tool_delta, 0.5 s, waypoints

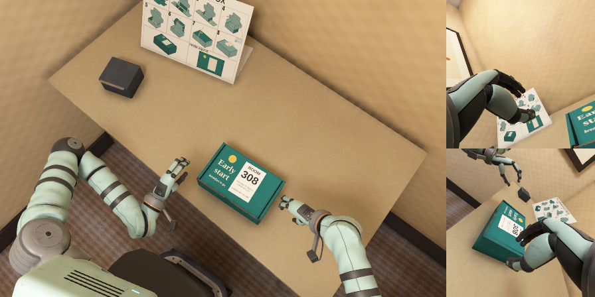R 178 969 184, -13 99 9, -63 -15 76, 35, tips 12 16 104, 18 63 105, 3 63 106. L -123 970 318, 55 47 69, -12 86 -49, 35, tips 12 -16 104, 18 -64 105, 4 -63 106. Base. Camera 1144, -1 93 37, 100 1 0

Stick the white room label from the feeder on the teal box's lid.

R493480490498501500501t500500500i501501500m500501500 L497500499500500500499t500500500i500500500m500500500 B500500499
